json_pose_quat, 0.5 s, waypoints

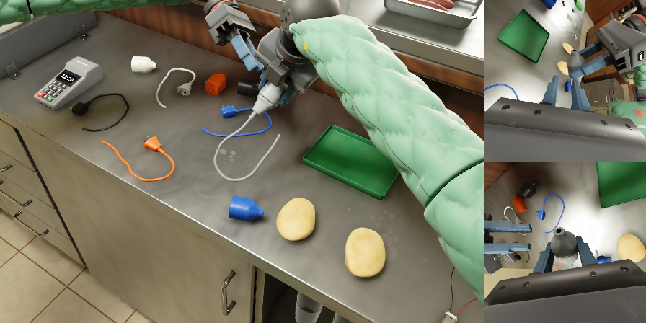R 913 -30 195, 17 34 -92, -7 -93 -36, 41. L 948 37 211, -33 -79 -52, -82 -3 57, 25. Camera 321 -343 698, 58 38 -72, 55 -84 0
{"right": {"position": [0.913, -0.030, 0.195], "rotation": [0.178, -0.980, 0.050, -0.079], "gripper": 0.041}, "left": {"position": [0.948, 0.037, 0.211], "rotation": [0.477, 0.710, -0.506, 0.111], "gripper": 0.025}}

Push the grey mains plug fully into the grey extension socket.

{"right": {"position": [0.933, -0.021, 0.106], "rotation": [0.114, -0.970, 0.199, 0.086], "gripper": 0.032}, "left": {"position": [0.987, 0.078, 0.135], "rotation": [0.244, 0.867, -0.430, 0.059]}}
